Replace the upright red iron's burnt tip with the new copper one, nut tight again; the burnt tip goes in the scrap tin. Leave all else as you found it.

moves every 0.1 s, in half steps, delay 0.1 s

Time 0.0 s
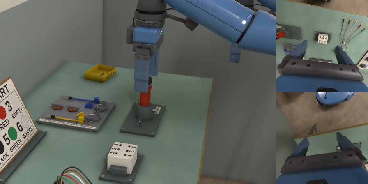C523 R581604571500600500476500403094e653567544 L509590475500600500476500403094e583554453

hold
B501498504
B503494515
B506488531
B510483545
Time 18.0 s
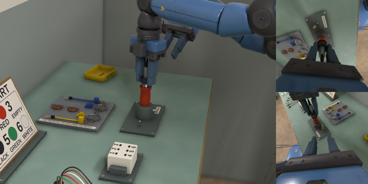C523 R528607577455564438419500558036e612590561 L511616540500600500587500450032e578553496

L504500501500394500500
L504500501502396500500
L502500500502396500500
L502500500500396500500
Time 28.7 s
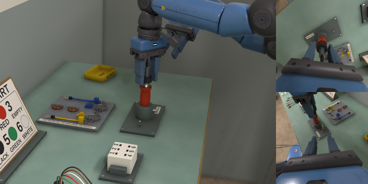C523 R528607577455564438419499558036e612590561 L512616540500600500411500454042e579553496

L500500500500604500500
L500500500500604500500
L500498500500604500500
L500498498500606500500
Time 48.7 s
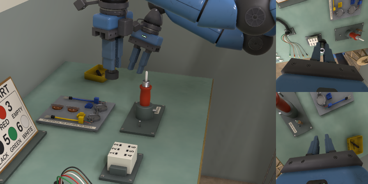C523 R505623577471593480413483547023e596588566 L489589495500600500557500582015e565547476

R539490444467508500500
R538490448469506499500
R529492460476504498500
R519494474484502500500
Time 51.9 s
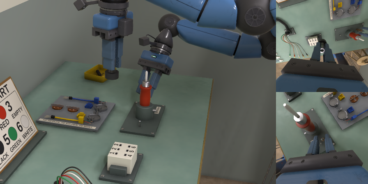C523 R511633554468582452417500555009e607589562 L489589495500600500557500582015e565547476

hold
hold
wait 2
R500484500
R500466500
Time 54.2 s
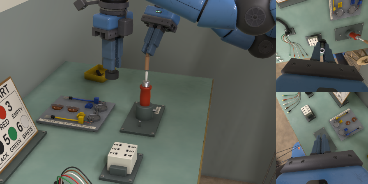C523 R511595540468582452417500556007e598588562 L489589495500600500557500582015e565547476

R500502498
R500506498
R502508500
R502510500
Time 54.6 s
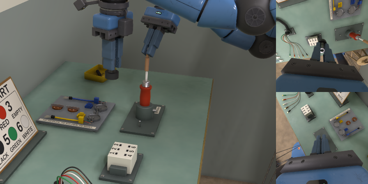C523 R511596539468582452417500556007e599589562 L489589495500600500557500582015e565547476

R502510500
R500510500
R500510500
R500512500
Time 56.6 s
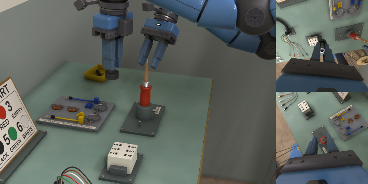C523 R512604539468581452417500556033e603589561 L489589495500600500557500582015e565547476

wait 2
R509494513 L509498515500502500500
R518488527 L518498533500506500500
R528482546 L531498557500510500500
R535478565500502500500 L539496576500512500500
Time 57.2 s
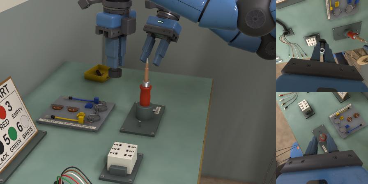C523 R515601545467581452417500556033e605589562 L493589502500600500560500580015e567549479

R530480580500508500500 L544496587500514500500
R516484591500516498500 L548496590500514500500
R507488595500520498500 L546496590500514500500
R503492596500522500500 L545498585500514498500
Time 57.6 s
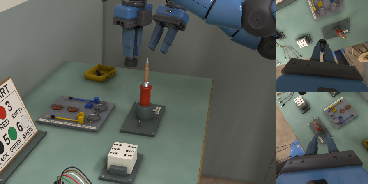C523 R520597564463581455423500564033e605589564 L503588522499600500568501573015e572551488

R502494591502522500500 L537498573500512498500
R502494583502518499500 L529498557500508500500
R501496562500514498500 L524498545
R499496539500510500500 L521502538
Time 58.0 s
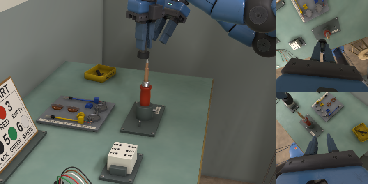C523 R520596582457582461433500574033e603589567 L510588536500600499573500568015e576551495

R500498518 L514516526
L508530516
L504540507
L502542500
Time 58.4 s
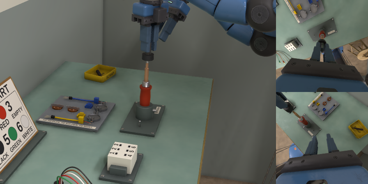C523 R520596584457582462434500575033e602589568 L512593540500600500573500568016e577551497

L500538498
L500532500
L500528500502502500500
L500528500
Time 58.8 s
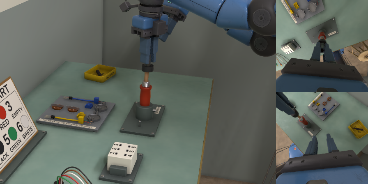C523 R520596584457582462434500575033e602589568 L512602540500600500573500568015e578553496

L500530500500500500500
L500528500
L500526498
L502524499
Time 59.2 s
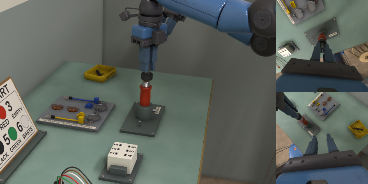C523 R520596584457582462434500575033e602589568 L512608540500600500573500568016e579554496

L502514500
hold
hold
hold
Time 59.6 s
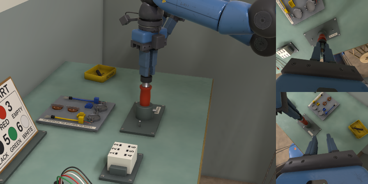C523 R520596584457582462434500575033e602589568 L512610540500600500573500568015e579554496

L500502498500500500528
hold
hold
hold
L500498500
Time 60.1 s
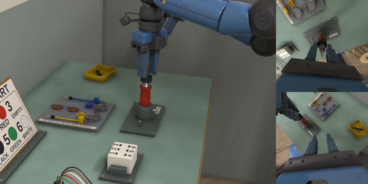C523 R520596584457582462434500575033e602589568 L512610540500600500573500568040e579554496

hold
hold
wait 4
L498498501
hold
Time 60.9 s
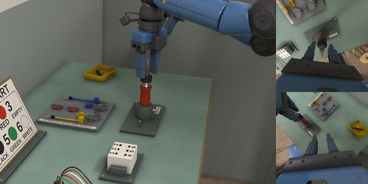C523 R520596584457582462434500575033e602589568 L512610540500600500573500568044e579554496

L500500500
hold
hold
L500508500
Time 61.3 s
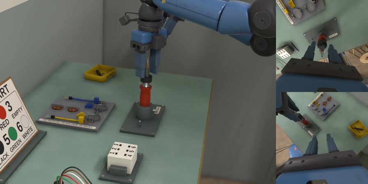C523 R520596584457582462434500575033e602589568 L512610540500600500573500568044e579554496

L500518500
L500522500
L500522500498500500500
L500514500
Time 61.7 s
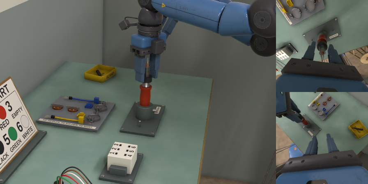C523 R520596584457582462434500575033e602589568 L512615540500600500573500568044e578553496

hold
hold
L502500500500502500460
L502500500500502500460
L500500500500500500460
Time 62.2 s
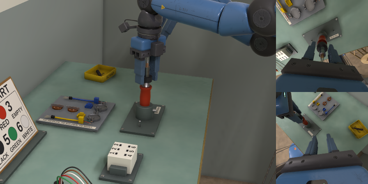C523 R520596584457582462434500575033e602589568 L512615540500600499574500568044e578553496

hold
hold
L500498500500500500490
L500498500500500500490
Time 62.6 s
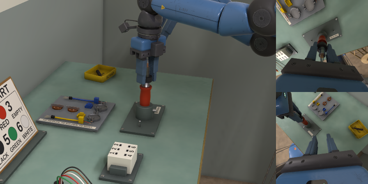C523 R520596584457582462434500575033e602589568 L512616540500600499574500568032e578553496

L500498500500502500490
L500498500500506500500
L500498500500520500500
L500498500500538500500
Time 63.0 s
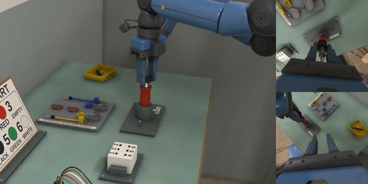C523 R520596584457582462434500575033e602589568 L512616540500600499576500565032e578553496

L500498500500564500500
L500498500500588500500
L500498500500602500500
L500498500500606498500
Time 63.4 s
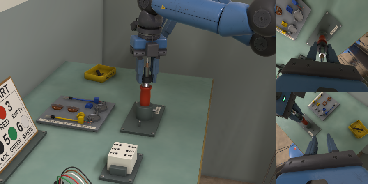C523 R520596584457582462434500575033e602589568 L512616540500600499600500505032e579553496

L502498500500604498500
L502498500500604500500
L502498500500606500500
L502498500500606498500
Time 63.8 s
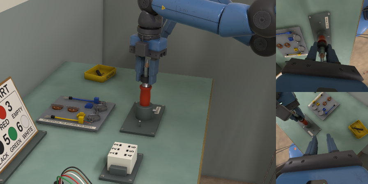C523 R520596584457582462434500575033e602589568 L511616540499600500580500440032e579554496

L502498499500606500500
L502498499500604500500
L502498499498604500500
L502498499500606500500
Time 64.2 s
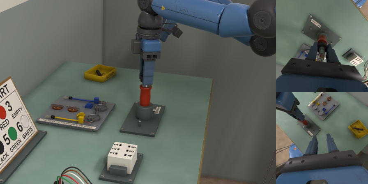C523 R520596584457582462434500575033e602589568 L511616540499600500503500400032e579554496

L502498499500606500500
L502498499498604500500
L502498499498604500500
L502498499500606500500
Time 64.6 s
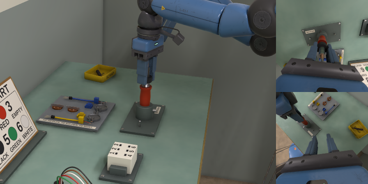C523 R520596584457582462434500575033e602589568 L511616540499600501438500422032e579554496

L503498497500606500500
L503500497498604500500
L503500497500604500500
L503500497500606500500
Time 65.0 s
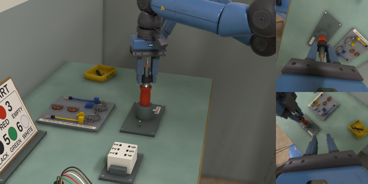C523 R520596584457582462434500575033e602589568 L512616540500600501400500500032e578553496

L501500496500606500500
L501500496500606502500
L501500496500604502500
L500500498500604500500
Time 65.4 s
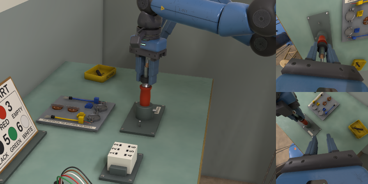C523 R520596584457582462434500575033e602589568 L512616540501600500431500572032e578553496

L500500498500604500500
L500500498500604502500
L500500498500606500500
L500500498500604500500
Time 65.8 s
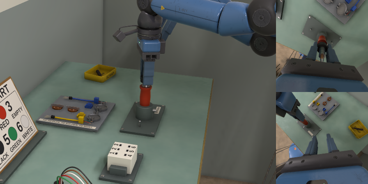C523 R520596584457582462434500575033e602589568 L512616540501600500503500600032e578553496

L500500498502568500500
L500498498500526500500
hold
hold
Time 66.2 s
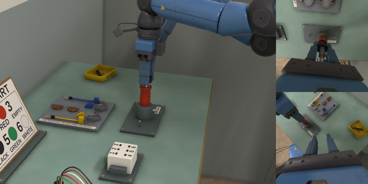C523 R520596584457582462434500575033e602589568 L512616540500600499534500594032e578553496

hold
L500498498500498500510
L500498500500492500500
L500498500500476500500
L500498500502458500500
L500500498502432500500
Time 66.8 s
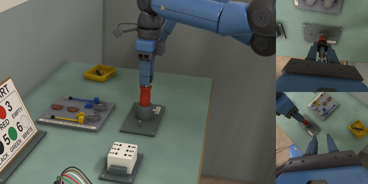C523 R520596584457582462434500575033e602589568 L512616540501600499525501597036e578553496

L500500498500410500500
L500500500498400500500
L500500502500398500500
L502500500500398500500
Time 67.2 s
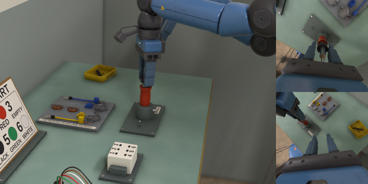C523 R520596584457582462434500575033e602589568 L512616540500600500455500589042e578553496

L502500500500398500500
L500500500500398500500
L500498500500398500500
L500498500500400500500
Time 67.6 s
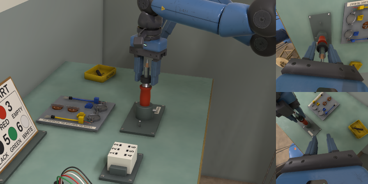C523 R520596584457582462434500575033e602589568 L512616540500600500405500532042e578553496

L500500500500400500500
L500500500500398500500
L500500498500398500500
L500500498500398500500
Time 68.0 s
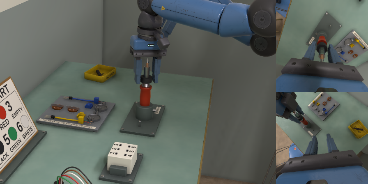C523 R520596584457582462434500575033e602589568 L512616540500600500410500457042e579554496

L500500500500398500500
L500498500500398500500
L500498500500398500500
L502500500500398500500
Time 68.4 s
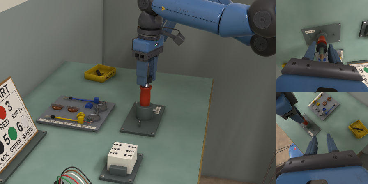C523 R520596584457582462434500575033e602589568 L512616540500600500466500406042e579554496

L502500500500398500500
L500500500500398500500
L500498500500400500500
L500498500500400500500
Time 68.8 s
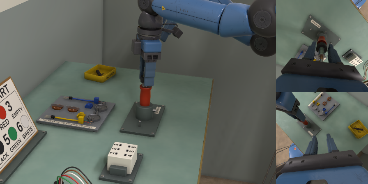C523 R520596584457582462434500575033e602589568 L512616540500600500532500405042e579553496

L500500500500398500500
L500500500500398500500
L500500498500398500500
L500498498500398500500
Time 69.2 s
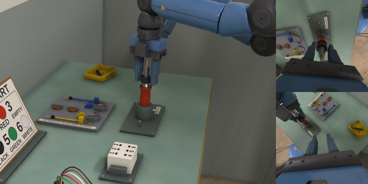C523 R520596584457582462434500575033e602589568 L512616540500600500593500464042e578553496

L500498500500406502500
L500500500500442502500
L502500500500480500500
hold
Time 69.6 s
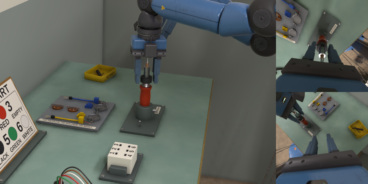C523 R520596584457582462434500575033e602589568 L512616540500600499599500517042e579553496

hold
L500500500500504500460
L500500500500508500460
L500500500500522500460
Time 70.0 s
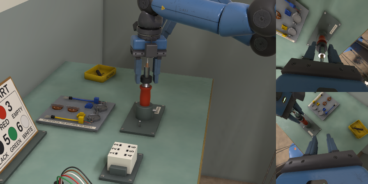C523 R520596584457582462434500575033e602589568 L512616540500600499599500517042e578553496

L500500500500542500461
L502500500500568500500
L502500500500590500500
L502500500500600500500
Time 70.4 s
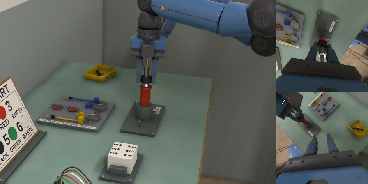C523 R520596584457582462434500575033e602589568 L512616540500600499599500485031e578553496

L502500500500602500500
L502500500500602500500
L502500500500602500500
L502500499500602500500
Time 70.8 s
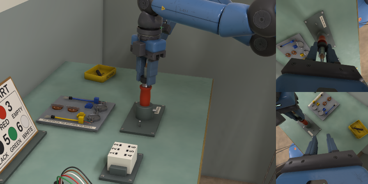C523 R520596584457582462434500575033e602589568 L511616540499600500561500420031e579553496

L502500499500602500500
L502500499500602500500
L502500499500602500500
L502500499500602500500
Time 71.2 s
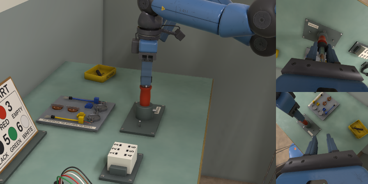C523 R520596584457582462434500575033e602589568 L511616540499600500478500402031e579554496

L502500499500600500500
L502500499500600500500
L502500499500602500500
L503500497500602500500
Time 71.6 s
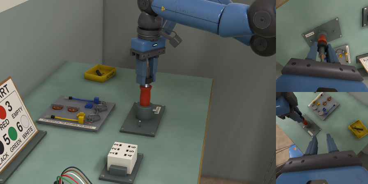C523 R520596584457582462434500575033e602589568 L511616540499600501416500445031e579554496

L503500497500602498500
L503500497500602498500
L503500497500602500500
L501500496498602500500
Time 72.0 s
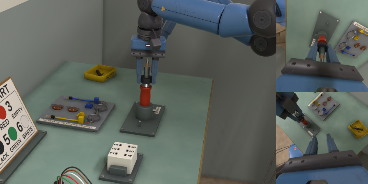C523 R520596584457582462434500575033e602589568 L512616540500600501401500510031e579554496

L501500496498602500500
L501500496500602500500
L501500496498602500500
L500500498498600500500
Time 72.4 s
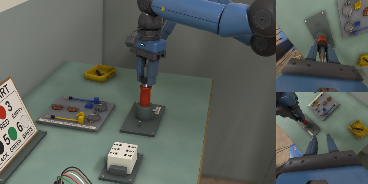C523 R520596584457582462434500575033e602589568 L512616540500600501436499577031e579553496

L500500498500600500500
L500500498500602500500
L500500498498596500500
L500500498498558500500
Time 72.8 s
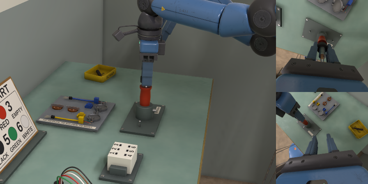C523 R520596584457582462434500575033e602589568 L512616540500600500517500599031e578553496

L500498498500520500500
hold
hold
L500498498498496500511
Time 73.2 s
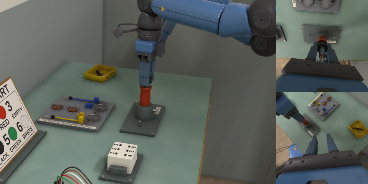C523 R520596584457582462434500575033e602589568 L512616540500600500534500594031e579553496

L500498498498490500500
L500498500500476500500
L500498498498458500500
L500500498498432500500
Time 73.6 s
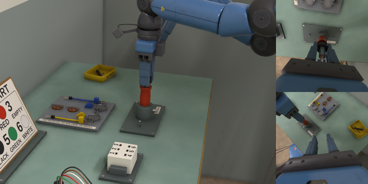C523 R520596584457582462434500575033e602589568 L512616540501600500525499597038e578553496

L500500500500410500500
L500500502500400500500
L500498502500398500500
L500498500500398500500
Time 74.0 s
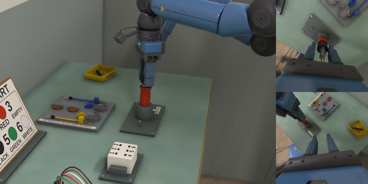C523 R520596584457582462434500575033e602589568 L512616540501600500455500589042e578553496

L502500500500398500500
L502500500498398500500
L500500500498400500500
L500500500500400500500
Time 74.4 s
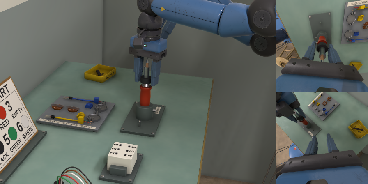C523 R520596584457582462434500575033e602589568 L512616540501600500405500532042e578553496

L500498500500398500500
L500498498500398500500
L500500498500398500500
L500500500500398500500
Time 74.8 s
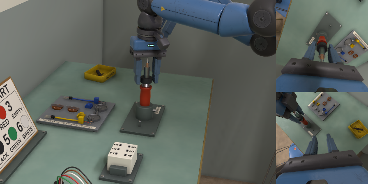C523 R520596584457582462434500575033e602589568 L512616540500600501406500466042e579553496

L500500500500398500500
L500500500500398500500
L500500500500400500500
L500498500500400500500
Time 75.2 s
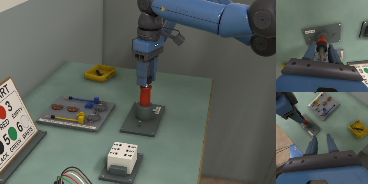C523 R520596584457582462434500575033e602589568 L512616540500600500457500410042e579554496

L502498500500398500500
L502500500500398500500
L500500498500398500500
L500500500500398500500
